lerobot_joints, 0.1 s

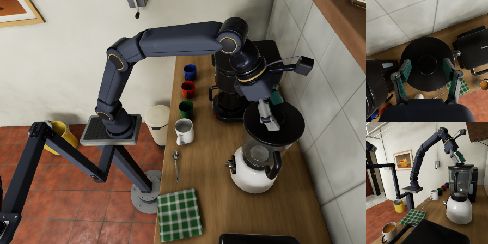R joints 13 30 -10 49 7 70 -4, 672 -180 390, 51 -16 -85, -30 -96 0, 74. Camera 511 -492 796, -13 58 -80, 99 5 -13
{"j1.pos": 12.8, "j2.pos": 29.8, "j3.pos": -10.2, "j4.pos": 48.9, "j5.pos": 7.2, "j6.pos": 69.6, "j7.pos": -3.6, "grip.pos": 77}

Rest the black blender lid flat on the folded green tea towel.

{"j1.pos": 12.7, "j2.pos": 29.8, "j3.pos": -10.2, "j4.pos": 49.1, "j5.pos": 7.2, "j6.pos": 69.5, "j7.pos": -3.6, "grip.pos": 35}
